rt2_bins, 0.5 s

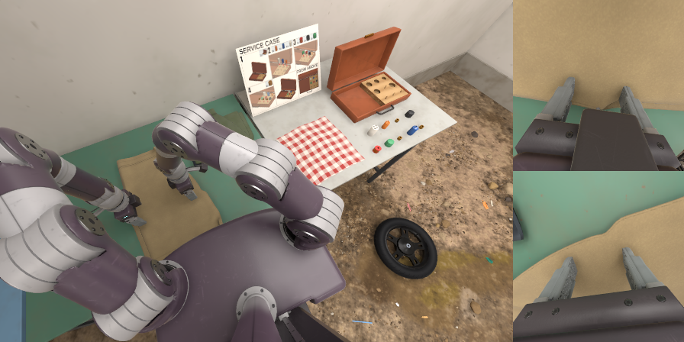R 394 98 22, 1 0 -100, -100 -7 -1, 72. L 373 301 21, -1 0 -100, -100 -7 1, 72. Base. Camera 1 -23 777, 42 -19 -89, -40 -92 0

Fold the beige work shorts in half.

0 128 128 124 128 128 128 60 128 128 124 128 128 128 59 128 128 128
